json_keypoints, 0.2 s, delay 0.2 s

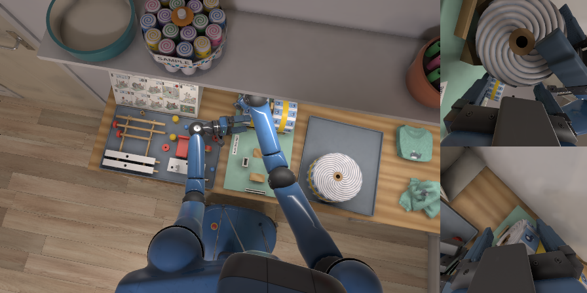R 712 109 153, 36 20 -91, 78 -59 18, 94. L 599 81 126, 34 -94 -10, 18 -4 98, 94. Base. Camera 209 128 1312, 22 4 -98, 18 -98 0
{"right": {"points": [668.1, 85.4, 262.3, 667.1, 142.7, 142.5, 756.3, 74.9, 163.5]}, "left": {"points": [559.0, 192.9, 137.9, 609.8, 78.4, 182.0, 588.7, 82.7, 70.1]}, "base": [0.0, 0.0, 0.000]}

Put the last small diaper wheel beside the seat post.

{"right": {"points": [662.3, 88.1, 244.4, 658.6, 145.3, 124.5, 746.7, 75.3, 142.6]}, "left": {"points": [563.3, 193.4, 125.5, 617.6, 80.4, 169.6, 596.0, 84.0, 57.7]}, "base": [0.0, -0.1, 0.000]}
